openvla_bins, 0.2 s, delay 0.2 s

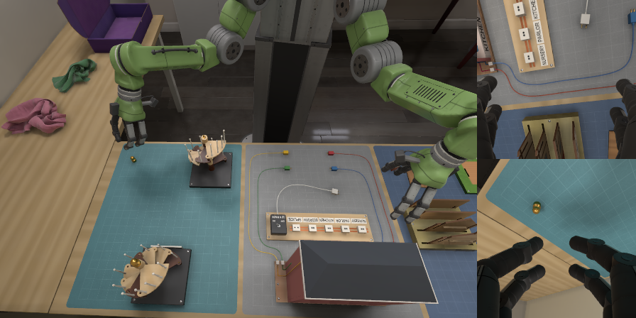R -347 -58 755, -28 77 57, 74 55 -39, 28, tips 18 -22 147, 18 22 146, -18 22 146, -18 -22 146. L 421 87 637, -16 61 78, 23 -75 63, 126, tips 18 74 147, 18 -74 147, -18 -74 147, -18 74 147. Base. Camera 734, -3 -54 -84

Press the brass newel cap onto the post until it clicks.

122 135 141 129 130 130 57 128 128 128 128 128 128 128 128 128 128 128 128 128 128 128 128 128 128 255 128 128 128 128 128 128 128 128 128 128 128 128 128 128 128
